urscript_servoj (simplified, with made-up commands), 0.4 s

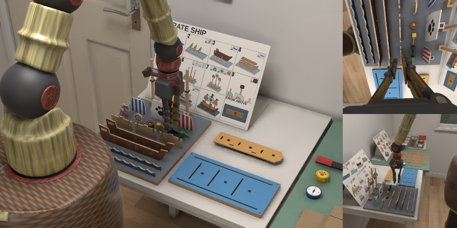R joints -9 34 37 89 -1 21 88, 560 83 94, -1 -1 -100, 98 21 -2, 16. Torso joints 407. Base. Camera -507 -922 1207, 59 55 -59, 67 -74 -2
servoj([-0.1562, 0.5859, 0.6445, 1.5488, -0.0157, 0.3713, 1.5280])
rq_move(224)
set_torso([0.407])
set_base([0.000, 0.000, 0.0000])

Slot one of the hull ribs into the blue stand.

servoj([-0.1590, 0.6185, 0.6562, 1.5273, 0.0105, 0.3358, 1.5149])
set_base([0.000, 0.000, 0.0002])
